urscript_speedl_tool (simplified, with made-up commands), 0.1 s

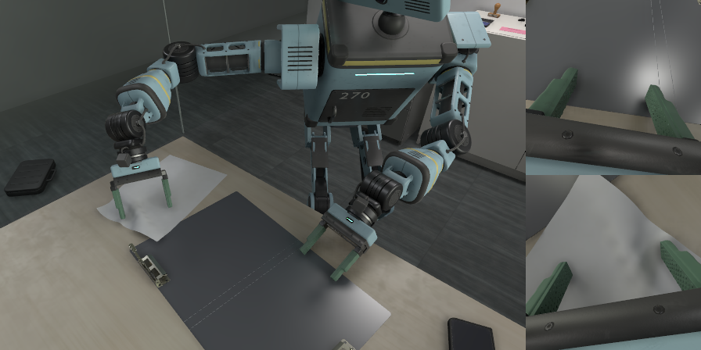R -290 629 658, 19 86 -48, -93 0 -36, 104. L 127 629 495, -67 50 -55, -64 0 77, 80. Camera 645, 0 62 78, 100 0 0

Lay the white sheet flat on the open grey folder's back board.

right: speedl(in_tool([0.017, -0.010, 0.010, 0.04, 0.06, -0.04]), a=5)
right: rq_move(1)
left: speedl(in_tool([0.000, 0.000, 0.000, 0.00, 0.00, 0.00]), a=5)
left: rq_move(69)
